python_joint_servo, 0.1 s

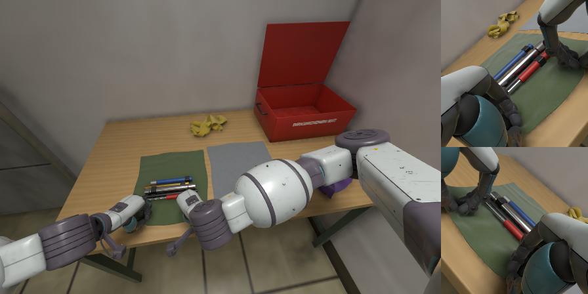R joints 90 35 -104 136 14 -85 90, 479 32 816, 8 2 -100, 95 29 8, 3, tips 23 53 147, 30 72 151, 6 80 152. L joints 71 72 -81 138 21 -53 61, 496 199 817, 6 -3 -100, -92 39 -6, 3, tips 23 -53 147, 30 -72 151, 6 -79 152. Torso joints 459. Base. Head -12 45. Camera 207 -17 1420, 69 -15 -71, -21 -98 0
right.servo_j([1.570, 0.619, -1.809, 2.366, 0.237, -1.483, 1.579])
right.gripper.move(0.003)
right.move_thumb(0.023, 0.053, 0.147)
right.move_index(0.030, 0.072, 0.151)
right.move_middle(0.006, 0.080, 0.152)
left.servo_j([1.237, 1.260, -1.410, 2.411, 0.359, -0.925, 1.062])
left.gripper.move(0.003)
left.move_thumb(0.023, -0.053, 0.147)
left.move_index(0.030, -0.072, 0.151)
left.move_middle(0.006, -0.079, 0.152)
torso.move(0.459)
base.move(0.000, 0.000, 0.000)
head.move(-0.211, 0.786)

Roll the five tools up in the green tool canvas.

right.servo_j([1.570, 0.618, -1.808, 2.361, 0.233, -1.479, 1.578])
right.gripper.move(0.000)
right.move_thumb(0.024, 0.061, 0.145)
right.move_index(0.030, 0.065, 0.149)
right.move_middle(0.006, 0.074, 0.151)
left.servo_j([1.232, 1.256, -1.410, 2.402, 0.346, -0.918, 1.067])
left.gripper.move(0.000)
left.move_thumb(0.024, -0.061, 0.145)
left.move_index(0.029, -0.065, 0.149)
left.move_middle(0.006, -0.073, 0.151)
